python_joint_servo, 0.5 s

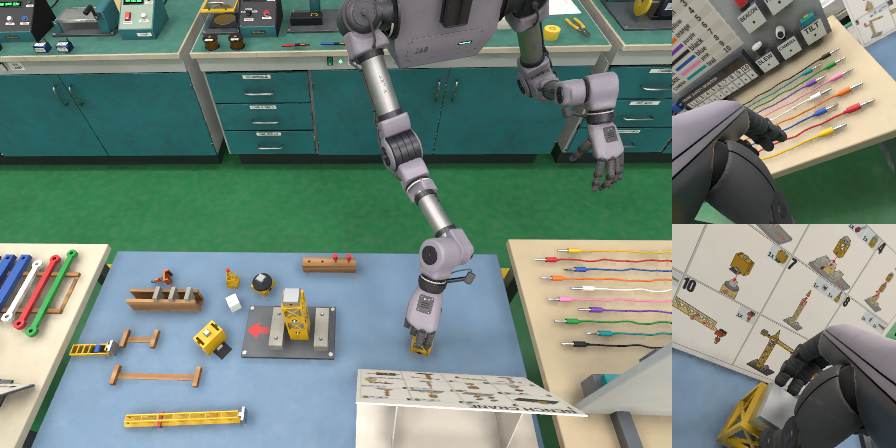R joints 35 -10 47 -36 -55 51, 663 -225 814, 0 0 -100, 84 -55 0, 42, tips 15 18 124, 23 76 125, 5 76 125, -11 40 66, -27 37 60. L joints -11 28 138 19 -87 20, 396 329 968, 0 0 -100, -100 0 0, 96, tips 15 12 123, 26 -105 124, 5 -106 125, -16 -106 122, -40 -102 103. Torso joints 494. Base. Camera 1028 -508 1802, -61 12 -79, 24 97 -4
right.servo_j([0.604, -0.168, 0.814, -0.626, -0.960, 0.882])
right.gripper.move(0.042)
right.move_thumb(0.015, 0.018, 0.124)
right.move_index(0.023, 0.076, 0.125)
right.move_middle(0.005, 0.076, 0.125)
right.move_ring(-0.011, 0.040, 0.066)
right.move_little(-0.027, 0.037, 0.060)
left.servo_j([-0.186, 0.487, 2.404, 0.325, -1.512, 0.352])
left.gripper.move(0.096)
left.move_thumb(0.015, 0.012, 0.123)
left.move_index(0.026, -0.105, 0.124)
left.move_middle(0.005, -0.106, 0.125)
left.move_ring(-0.016, -0.106, 0.122)
left.move_little(-0.040, -0.102, 0.103)
torso.move(0.494)
base.move(0.000, 0.000, 0.000)

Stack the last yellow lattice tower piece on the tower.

right.servo_j([0.602, -0.166, 0.804, -0.630, -0.948, 0.891])
right.gripper.move(0.019)
right.move_thumb(0.017, 0.042, 0.118)
right.move_index(0.022, 0.064, 0.123)
right.move_middle(0.005, 0.064, 0.122)
right.move_ring(-0.011, 0.040, 0.063)
right.move_little(-0.027, 0.037, 0.056)
